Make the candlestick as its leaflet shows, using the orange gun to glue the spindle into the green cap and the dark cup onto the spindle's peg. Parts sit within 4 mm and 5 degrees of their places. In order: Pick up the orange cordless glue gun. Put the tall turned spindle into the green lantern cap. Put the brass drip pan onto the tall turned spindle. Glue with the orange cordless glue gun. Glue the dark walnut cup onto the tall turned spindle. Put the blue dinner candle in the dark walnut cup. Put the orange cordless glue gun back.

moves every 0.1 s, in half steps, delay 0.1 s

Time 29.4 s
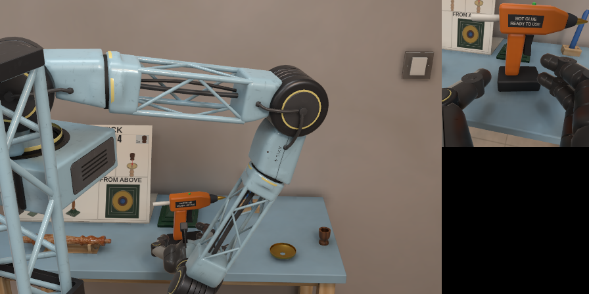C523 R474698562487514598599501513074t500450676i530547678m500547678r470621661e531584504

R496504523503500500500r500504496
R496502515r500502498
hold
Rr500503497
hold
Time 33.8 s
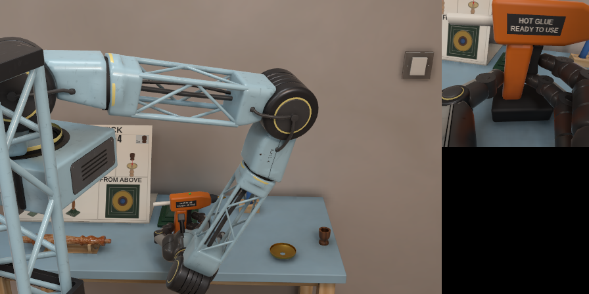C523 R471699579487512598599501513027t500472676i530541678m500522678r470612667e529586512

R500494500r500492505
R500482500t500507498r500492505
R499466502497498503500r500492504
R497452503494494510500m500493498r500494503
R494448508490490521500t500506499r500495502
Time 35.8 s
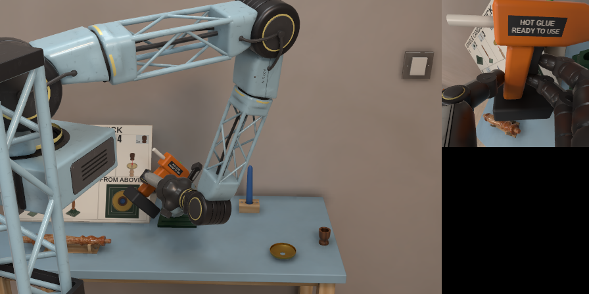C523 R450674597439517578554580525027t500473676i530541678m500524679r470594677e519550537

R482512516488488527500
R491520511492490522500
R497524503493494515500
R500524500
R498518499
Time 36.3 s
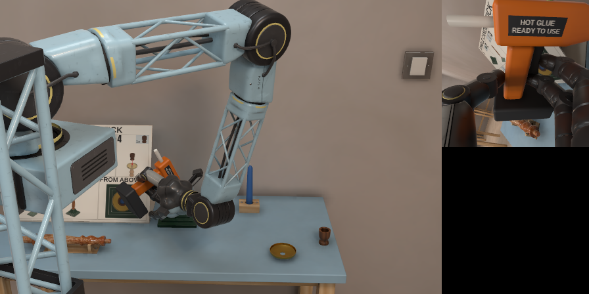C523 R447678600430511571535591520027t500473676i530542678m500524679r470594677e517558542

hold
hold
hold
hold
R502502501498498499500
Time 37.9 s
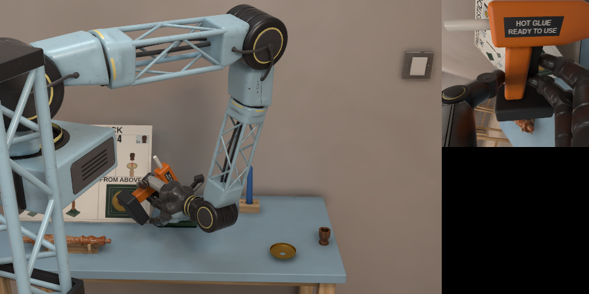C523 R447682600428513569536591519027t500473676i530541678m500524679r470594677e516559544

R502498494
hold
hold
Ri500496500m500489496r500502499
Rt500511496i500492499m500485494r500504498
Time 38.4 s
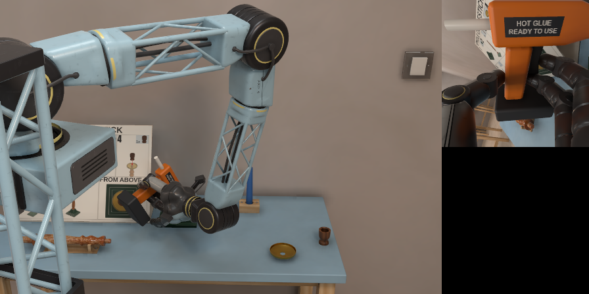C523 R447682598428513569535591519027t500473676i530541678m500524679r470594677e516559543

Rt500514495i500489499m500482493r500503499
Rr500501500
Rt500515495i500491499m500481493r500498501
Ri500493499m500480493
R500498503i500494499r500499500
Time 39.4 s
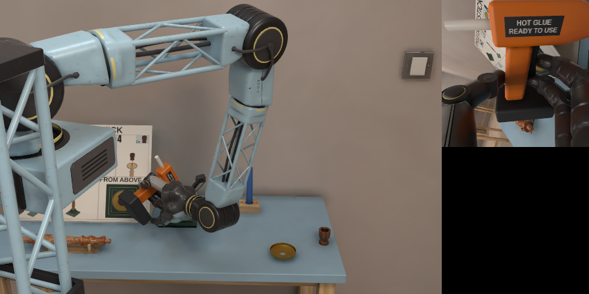C523 R448682600428513569535592519026t500474675i530536678m500524678r470595676e515559544

R494498508
R493498505
R492498504
R490498502
R490498499
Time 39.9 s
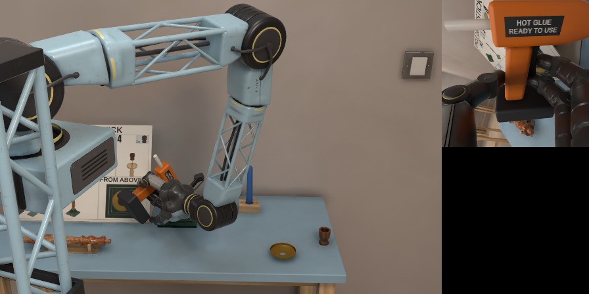C523 R446682602428513569535592519026t500474675i530536678m500524678r470595676e515559545

R491498498
R495498493
R499498492
R503498490
R506498490
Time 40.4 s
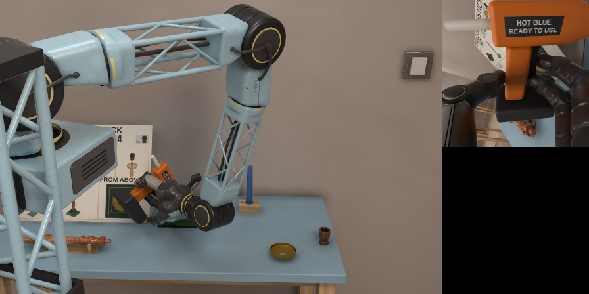C523 R445682601429513569535592519026t500474675i530536678m500524678r470595676e515559545

R506498490
R505498491
hold
hold
hold
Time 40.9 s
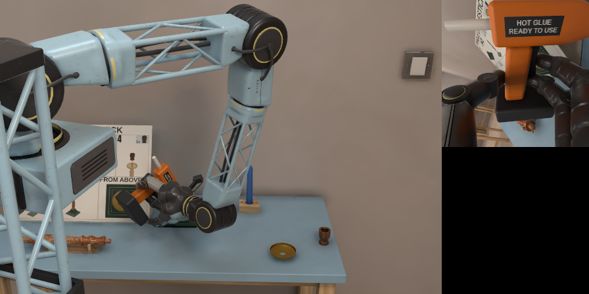C523 R446682599428513569535592519026t500474675i530536678m500524678r470595676e515559544

Rt500510498i500498500m500485495r500499500
Rt500507498i500499500m500487496
Rt500505499i500501500m500489497
Rt500504499m500490497
Rt500503499i500499500m500491498r500501500
Rt500502499i500499500m500492498r500504499
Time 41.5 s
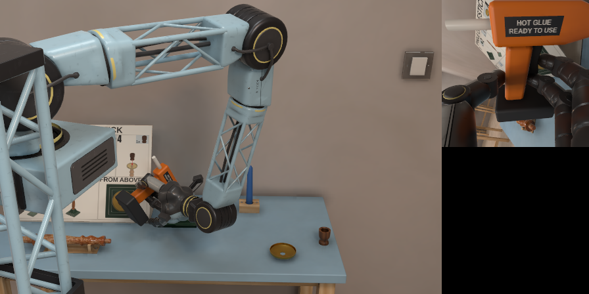C523 R446682599428513569535592519027t500474676i530541678m500524679r470594676e515559544

R501496498t500503499r500506498
R501484498i500497499m500491497
R501470498501502498500t500504499m500490497r500501499
R504458498506506487500
R511454491512512473500m500491497r500499500
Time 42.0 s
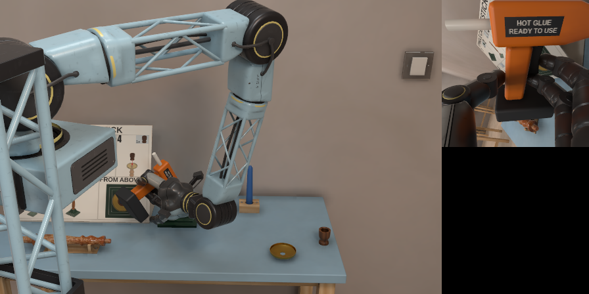C523 R446677599430515570539590520028t500473676i530541678m500524679r470598675e516553543

R525468479516518462500
R537492468519522456500
R549516460520524451500
R554528457522526448500
R554536454525524448500
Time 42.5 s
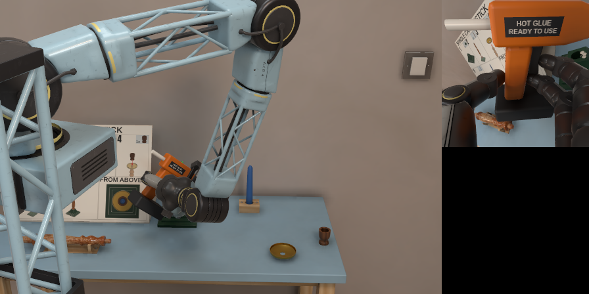C523 R457676591454525585574563522027t500473676i530541678m500524679r470598675e522548531

R553538453525524448500
R547542450525522448500
R540546450527522449500
R528550461526518454500
R517552473522516461500
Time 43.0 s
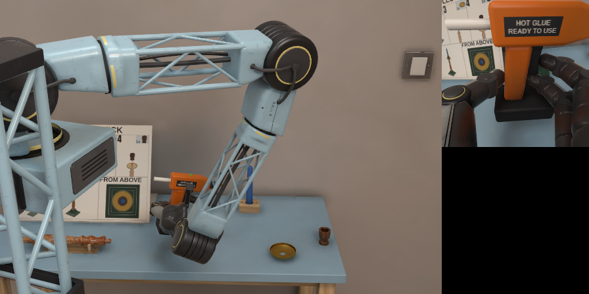C523 R468686581479520596596524516027t500473676i530541678m500524678r470598674e528563520

R509546486516512472500i500497500m500490497r500499501
R501538493510508482500
R498530499
R500524500
R500512500500502500500
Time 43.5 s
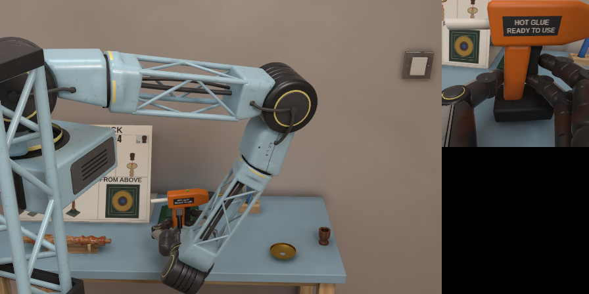C523 R470697578489513599599504510027t500472676i530541678m500523678r470597675e528584514

hold
hold
hold
R500500500
R501502498502500501500
R503506497503500503500
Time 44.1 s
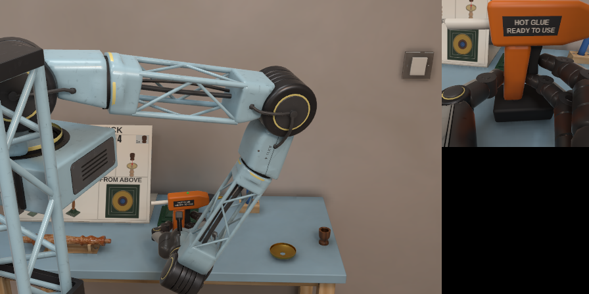C523 R470698578490513599599505509027t500472676i530541678m500523678r470597675e528586514

R503508497
R500508500
R500498500
hold
hold
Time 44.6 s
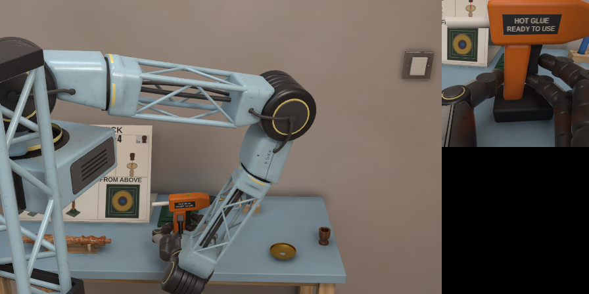C523 R471699578490512599599506509027t500472676i530541678m500522678r470597675e528587513

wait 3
R500500500i500498500m500492498
Rt500497502i500504502m500501501r500499500
Rt500476506i500520504m500521506r500497501
Rt500453505i500530503m500545506r500495502
Rt500442498i500543498m500559499r500495502
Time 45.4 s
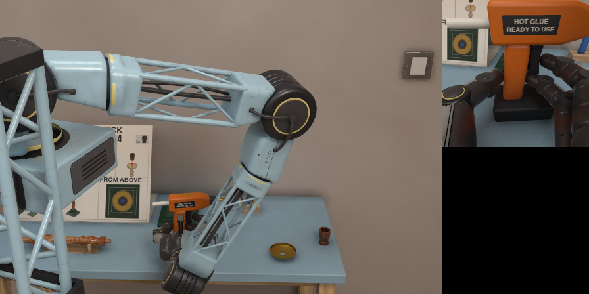C523 R471699578490512599599506509047t500462680i530552681m500532682r470595676e528587513

Rt500454494m500547495r500496502
Rt500475494m500528494
Rt500489496i500507498m500513496
Rt500494498i500503499
Rt500497499i500499500m500501499r500498500
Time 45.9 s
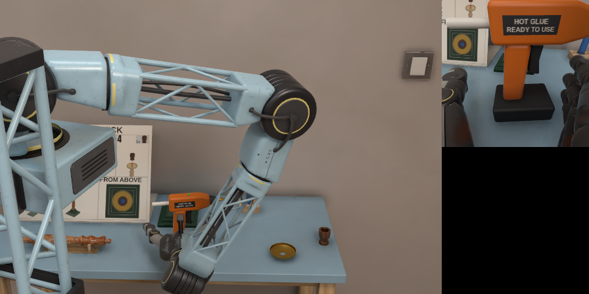C523 R470699578490512599599506509152t500411677i530589678m500589679r470591678e528587513

R503498497499502502500t500502499i500495500m500496500r500495500
R508494494495504503500t500507500i500492500m500493500r500492500
R512490489488508505500t500510500i500490500m500490500r500490500
R514488486481512505500t500510499i500490499m500490499r500490499
R512488486474516507500t500509499i500489499m500490499r500489499
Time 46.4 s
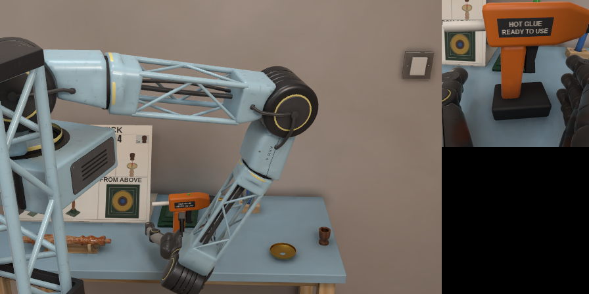C523 R472697576494517598600509505140t500417677i530580679m500580679r470580679e530581512

R507488488467520509500t500507499i500490499m500490499r500489499
R498488490462522508500t500506500i500490500m500489500r500489500
R489490491461524509500t500506500i500489500m500489500r500489500
R480492493461524509500t500507500i500488501m500488501r500489501
R471494494460524511500t500508499i500488500m500488500r500489500
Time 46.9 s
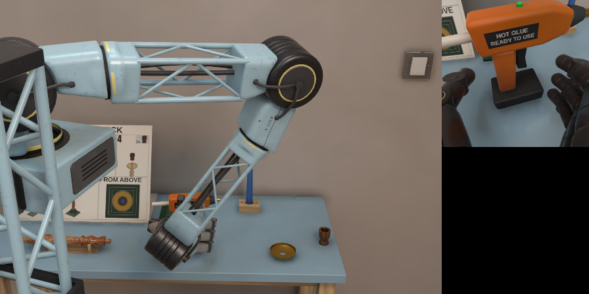C523 R473696573509546588597514483113t500427676i530563678m500564678r470564678e529566516

R461496496460526511500t500509499i500488500m500488500r500488500
R450498497461526512500t500509500i500488500m500488500r500488500e468460572
R433500499463526513500t500510500i500488500m500489500r500488500e463474579
R419502500464528515500t500510500i500488500m500488500r500488500e456492583
R408506501469528516500t500511500i500495500m500495500r500495500e455506585
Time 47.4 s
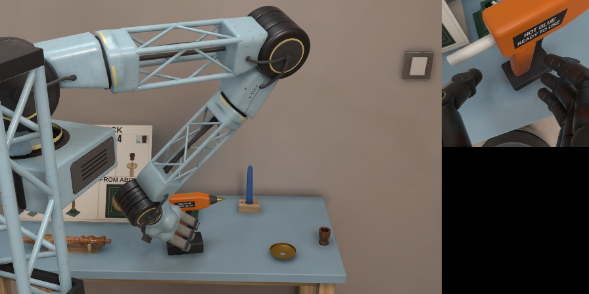C523 R461696572520574565589515457084t500439676i530546678m500547678r470547678e522558533

R401506503472528515500t500511500i500495500m500495500r500495500e451520584
R398508503474528515500t500511500i500498500m500497500r500497500
R398508503477526515500t500511500
R401506506482526516500t500502500i500498500
R400506505484526516500t500504500i500497500m500496500r500496500
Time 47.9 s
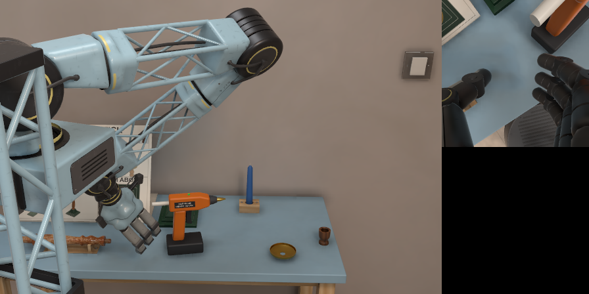C523 R438698571522588543575513435065t500452676i530540678m500540678r470540678e513564548

R400504505486526517500i500499500m500499500r500499500
R400500505489526517500t500501500
R401496503492530519500t500504500i500499500m500499500r500499500e469566524
R402490502496532520500t500503500i500501500m500501500r500501500e476574514
R413482501500536521500
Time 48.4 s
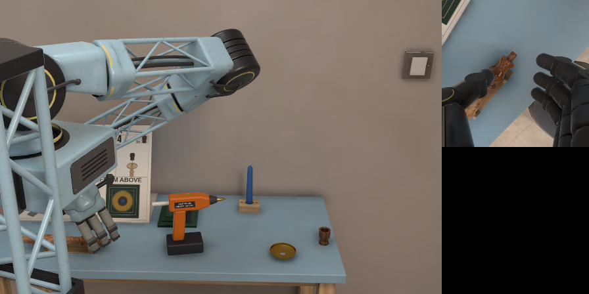C523 R410698572516595527552515416059t500456676i530538678m500538678r470538678e501582559

R426474501503538521500
R445470501505540522500
R462472502508540522500
R478482505508538522500
R489496507506534521500
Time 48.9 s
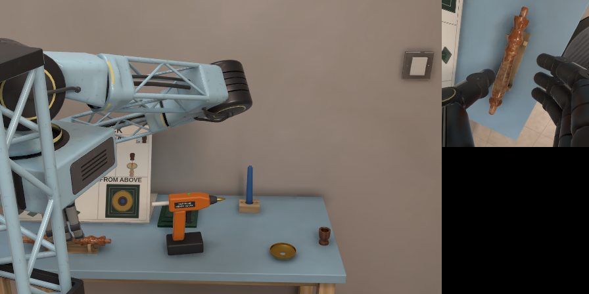C523 R394691573507596527516525405058t500458676i530539678m500539678r470539678e502597555

R498516512501526517500e523544451
R503532513498516512500
R501532511498508506500
R500522506
R500510503
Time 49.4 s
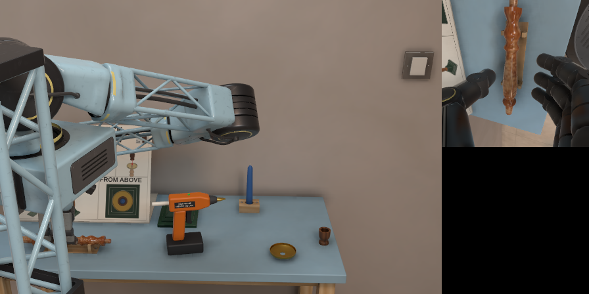C523 R394696575501597526497526403058t500458676i530539678m500539678r470539678e505604547

R500504500
hold
hold
R500504503
R499512507
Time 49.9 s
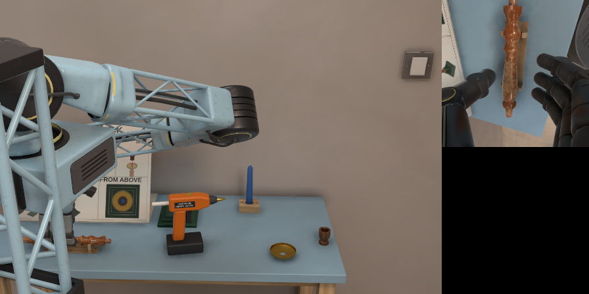C523 R394698576501597526497526404058t500458676i530539678m500539678r470539678e505605547

R498524514e490490518
R497532519t500502500i500498500m500498500r500498500e485474534
R497536519t500505500i500495500m500495500r500495500e485484527
R498536514e491502511
R501526508t500505500i500495500m500495500r500495500
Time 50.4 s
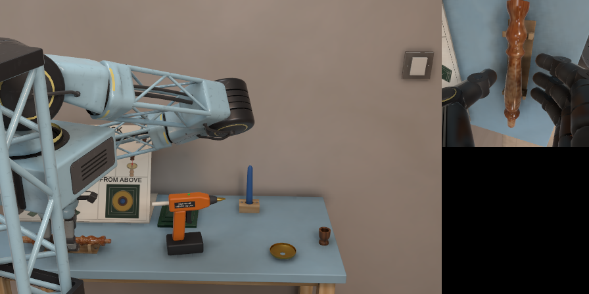C523 R393706579501597526497526403052t500461676i530536678m500536678r470536678e502603552

R500516506t500505500i500495500m500495500r500495500
R499508502t500505500i500495500m500495500r500495500
Rt500505500i500495500m500495500r500495500
Rt500505500i500495500m500495500r500495500
Rt500505500i500495500m500495500r500495500
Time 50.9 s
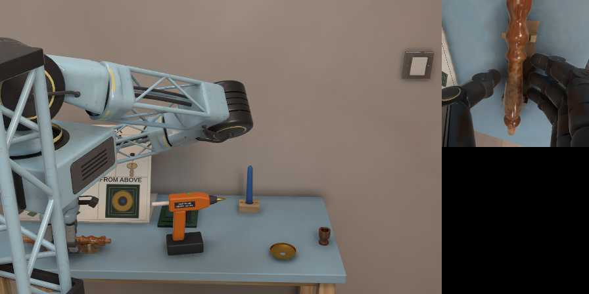C523 R393708580501597526497526403038t500467676i530529678m500529678r470529678e501604552

Rt500505500i500495500m500495500r500495500
Rt500505500i500495500m500495500r500495500
Rt500505500i500495500m500495500r500495500
Rt500505500i500495500m500495500r500495500
Rt500505500i500495500m500495500r500499500
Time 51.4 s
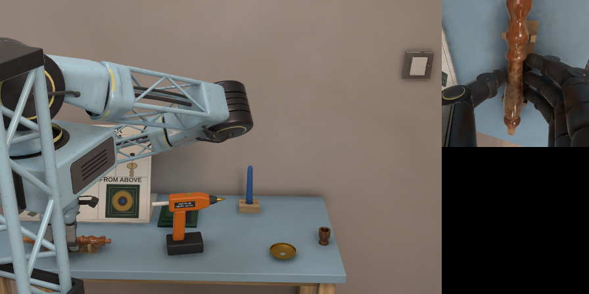C523 R393708580501597526497526403025t500474676i530522678m500522678r470523678e501604552

Rt500501500i500495500m500495500
Rt500502500i500499500m500499500r500498500
Rt500508497i500496498m500496498r500494498
Rt500516494i500493497m500493497r500490497
Rt500520492i500490496m500490496r500489496
hold
R500500500i500490497r500488497
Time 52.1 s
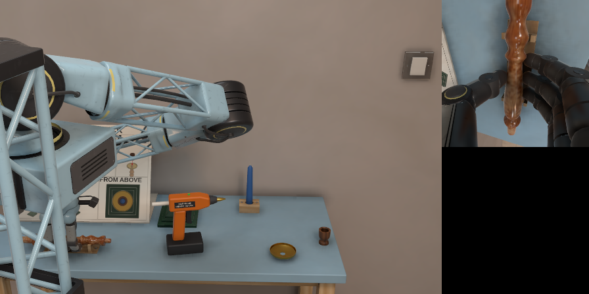C523 R393708580501597526497526403020t500476675i530520678m500520678r470522678e501604552

R500498500
R500486500r500488496
R500468500
R502446501502498494500
R509432505504496485500
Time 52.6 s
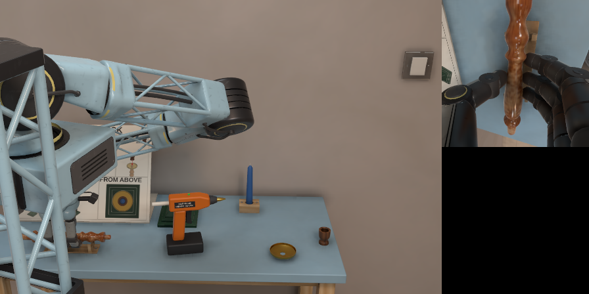C523 R394702580502596527498527404020t500476675i530520678m500520678r470522678e501600554

R530426514509490471500
R553430527515486458500
R579440537518482447500
R596452547520482441500e451418561
R604456553522482440500e451426553
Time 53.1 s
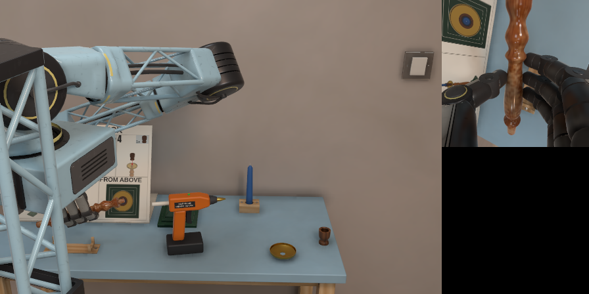C523 R410686588531586541521535409020t500476675i530520678m500520678r470522678e493580568

R606458555520484439500e450430550
R604452556520484439500e450434544
R605448559519486437500
R603442560516488440500
R602438562513490443500
